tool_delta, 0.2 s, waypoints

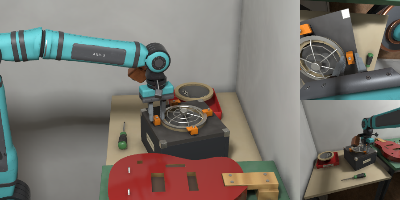R 9 882 1526, 0 100 0, -95 0 -30, 30. Base. Camera 1814, -1 47 88, 100 2 0

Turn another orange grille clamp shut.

R500500500501499500470 B500500500
